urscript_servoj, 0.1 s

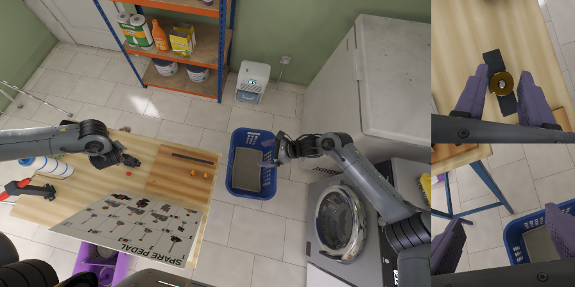R joints 50 40 -72 75 -57 12 -149, 498 -136 94, -3 65 -76, 99 -8 -11, 94. L joints 92 71 -129 122 -69 -47 24, 342 464 153, 23 44 -87, 88 -47 0, 36. Torso joints 539. Base. Camera 214 13 846, 35 8 -93, 23 -97 0
servoj([0.8799, 0.6897, -1.2564, 1.3063, -0.9924, 0.2078, -2.5960]) # right
rq_move(0) # right
servoj([1.5971, 1.2451, -2.2583, 2.1347, -1.2013, -0.8163, 0.4211]) # left
rq_move(157) # left
set_torso([0.539])
set_base([0.000, 0.000, 0.0000])

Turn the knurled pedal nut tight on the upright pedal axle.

servoj([1.6023, 1.2625, -2.2530, 2.1286, -1.1832, -0.7878, 0.3832]) # left
